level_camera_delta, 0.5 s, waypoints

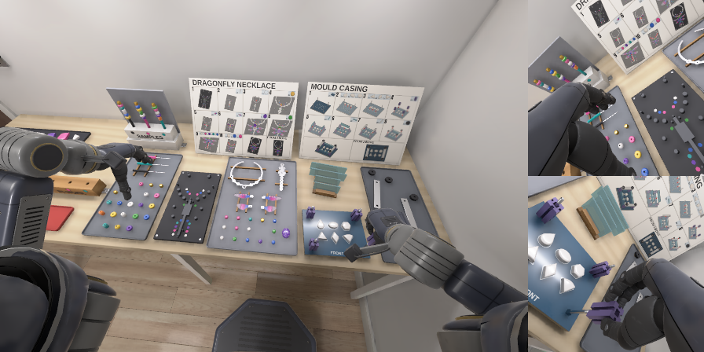R 301 534 204, 30 95 -1, 0 1 100, 17, tips 16 29 124, 24 62 125, 6 61 125, -10 43 56, -22 42 51. L -333 433 329, 0 100 0, -9 0 -100, 96, tips 15 12 123, 21 -106 124, 4 -106 125, -13 -107 122, -28 -104 102. Base. Camera 663, 0 79 61, 100 0 0

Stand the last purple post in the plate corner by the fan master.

R497548502501499497485t501514496i498493498m500494497r500500500l500500500 L500500500 B500500500
